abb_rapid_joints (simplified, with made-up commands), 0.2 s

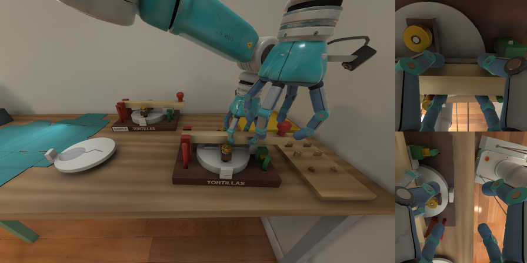R joints 82 33 -72 102 -94 90 118, 405 -59 214, 0 0 -100, -84 54 0, 71, tips 0 -42 123, 41 0 123, 0 42 123, -42 0 123. L joints 90 3 -99 42 -73 71 21, 523 -18 107, -1 2 -100, 85 -53 -2, 58, tips 0 36 123, 36 0 123, 0 -36 123, -36 0 123. Torso joints 562. Base. Head 14 31. Camera 163 22 329, 83 21 -52, 25 -97 0
T_ROB_R: MoveAbsJ [81.7,32.8,-71.6,102.0,-93.6,90.3,117.6], v10, fine, tool0;
T_ROB_R: g_MoveTo 70.9;
T_ROB_R: Set_thumb [0.0,-42.1,123.0];
T_ROB_R: Set_index [41.3,0.0,122.8];
T_ROB_R: Set_middle [0.0,42.2,123.0];
T_ROB_R: Set_ring [-42.1,0.0,123.2];
T_ROB_L: MoveAbsJ [89.9,3.4,-99.2,42.1,-73.5,70.7,21.1], v10, fine, tool0;
T_ROB_L: g_MoveTo 58.2;
T_ROB_L: Set_thumb [0.0,35.6,122.9];
T_ROB_L: Set_index [35.7,0.0,123.4];
T_ROB_L: Set_middle [0.0,-36.1,122.9];
T_ROB_L: Set_ring [-36.2,0.0,123.2];
Set_torso [561.9];
Set_base [0.0,0.0,0.0];
Set_head [14.3,31.4];

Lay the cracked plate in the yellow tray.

T_ROB_R: g_MoveTo 70.8;
T_ROB_R: Set_thumb [0.0,-42.0,122.7];
T_ROB_R: Set_index [41.6,0.0,122.8];
T_ROB_R: Set_middle [0.0,42.1,123.0];
T_ROB_R: Set_ring [-42.0,0.0,123.3];
T_ROB_L: g_MoveTo 63.0;
T_ROB_L: Set_thumb [0.0,38.7,122.8];
T_ROB_L: Set_index [38.1,0.0,123.3];
T_ROB_L: Set_middle [0.0,-38.3,122.9];
T_ROB_L: Set_ring [-38.1,0.0,123.1];
